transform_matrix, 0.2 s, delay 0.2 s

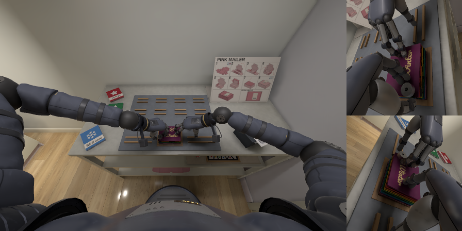R 430 -71 61, 3 15 -99, 17 97 15, 96, tips 16 -9 124, 24 102 126, 6 102 125, -10 40 66, -21 39 59. L 413 69 70, 0 0 -100, -47 88 0, 34, tips 15 -22 124, 24 -71 125, 7 -71 125, -10 -40 65, -21 -39 59. Base. Head 0 52. Camera 124 0 616, 61 0 -79, 0 -100 0
right matrix: -0.984 0.174 0.030 0.430 0.177 0.973 0.150 -0.071 -0.003 0.153 -0.988 0.061; gripper: 0.096; thumb: 0.016 -0.009 0.124; index: 0.024 0.102 0.126; middle: 0.006 0.102 0.125; ring: -0.010 0.040 0.066; little: -0.021 0.039 0.059
left matrix: -0.881 -0.473 0.002 0.413 -0.473 0.881 0.003 0.069 -0.003 0.002 -1.000 0.070; gripper: 0.034; thumb: 0.015 -0.022 0.124; index: 0.024 -0.071 0.125; middle: 0.007 -0.071 0.125; ring: -0.010 -0.040 0.065; little: -0.021 -0.039 0.059
base: 0.000 0.000 0.000
head: -0.001 0.909

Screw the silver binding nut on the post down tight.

right matrix: -0.984 0.176 0.023 0.430 0.177 0.975 0.137 -0.072 0.001 0.139 -0.990 0.058; gripper: 0.095; middle: 0.006 0.099 0.125
left matrix: -0.828 -0.561 0.002 0.413 -0.561 0.828 0.003 0.069 -0.003 0.002 -1.000 0.068; gripper: 0.028; thumb: 0.015 -0.026 0.124; index: 0.024 -0.070 0.125; middle: 0.007 -0.069 0.125; little: -0.021 -0.039 0.060
head: -0.001 0.907
